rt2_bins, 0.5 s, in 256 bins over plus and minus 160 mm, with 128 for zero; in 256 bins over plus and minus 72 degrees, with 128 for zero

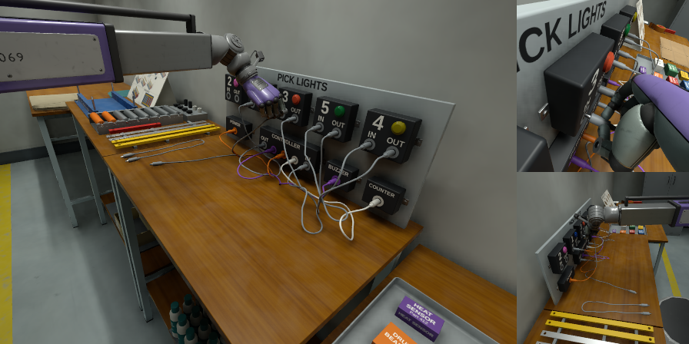R 821 18 174, 40 -1 -92, -4 -100 0, 0, tips 14 37 105, 19 57 104, 7 32 70, -8 28 63, -17 30 56. Base. Camera 257 -513 390, 61 64 -46, 74 -67 6

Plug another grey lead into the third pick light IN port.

0 130 129 130 128 128 128 255 129 133 123 129 124 122 128 128 128 128 128 128 128 128 128 128 128 128
